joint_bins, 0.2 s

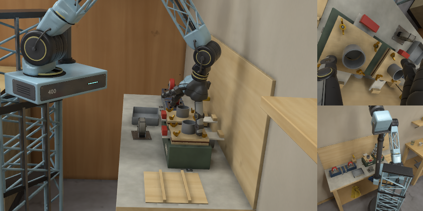R joints -24 35 3 110 16 50 -147, 531 304 171, -32 11 -94, -89 31 34, 152, tips 0 -96 174, 30 125 157, 0 91 178, -30 123 158. Torso joints 660. Camera 1332 -962 672, -57 77 -30, 79 61 6

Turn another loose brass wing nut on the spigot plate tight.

125 134 130 116 122 134 128 255 128 129 129 128 128 128 128 128 128 128 128 128 128
